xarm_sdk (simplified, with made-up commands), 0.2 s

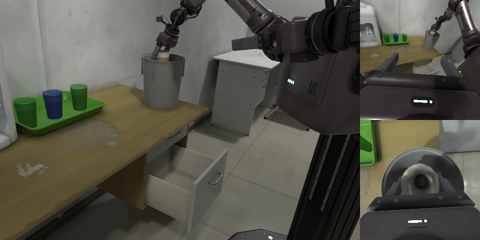R 388 -711 981, 32 -30 -90, -69 -73 0, 82. L 347 102 1173, 25 -94 -25, -95 -28 13, 110. Camera 651 603 1231, -27 -88 -40, -96 25 8
right.set_servo_cartesian([388.2, -711.2, 981.5, -179.8, -26.1, -43.3])
right.set_gripper_position(631)
left.set_servo_cartesian([347.1, 101.6, 1172.7, 152.9, -73.7, -47.2])
left.set_gripper_position(850)

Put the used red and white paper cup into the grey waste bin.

right.set_servo_cartesian([387.4, -710.8, 949.7, -180.3, -24.7, -43.1])
right.set_gripper_position(626)
left.set_servo_cartesian([347.1, 101.5, 1172.6, 152.9, -73.8, -47.3])
